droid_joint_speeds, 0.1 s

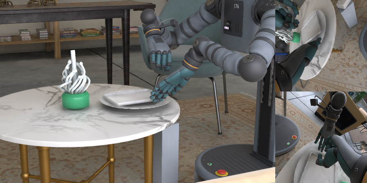R joints 32 45 -25 121 87 -92 -38, 336 -116 599, 1 0 -100, -1 100 0, 13, tips 17 27 106, 17 67 108, 6 43 74, -10 41 66, -21 39 59. L joints 52 34 -79 128 35 -81 17, 339 28 513, 16 30 -94, -43 88 20, 26, tips 55 -104 74, 26 -140 101, 4 -150 106, -17 -145 97, -40 -122 85. Torso joints 387. Camera 1024 1415 961, -35 -90 -25, -93 36 -1

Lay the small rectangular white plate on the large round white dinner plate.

[0.00, 0.00, 0.00, 0.00, 0.00, 0.00, 0.00, 0.86, 0.000, 0.000, 0.000, 0.000, 0.000, 0.000, 0.000, 0.000, 0.000, 0.000, 0.000, 0.000, 0.000, 0.000, 0.000, 0.00, 0.00, 0.00, 0.00, 0.00, 0.00, 0.00, 0.73, 0.000, 0.000, 0.000, 0.000, 0.000, 0.000, 0.000, 0.000, 0.000, 0.000, 0.000, 0.000, 0.000, 0.000, 0.000, 0.000]
